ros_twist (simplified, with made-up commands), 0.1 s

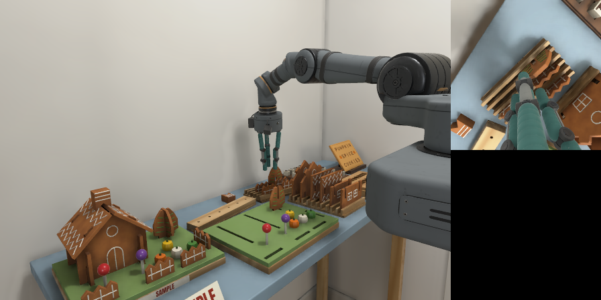R 688 -290 101, 6 -10 -99, -17 -98 9, 28. Base. Camera -9 572 381, 72 -66 -19, -68 -73 -4

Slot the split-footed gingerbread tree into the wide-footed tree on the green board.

twist: {linear: {x: 0.000, y: 0.000, z: 0.000}, angular: {x: 0.00, y: 0.00, z: 0.00}}
gripper: {position: 0.028}
cmd_vel: {linear: {x: 0.000, y: 0.000}, angular: {z: 0.00}}
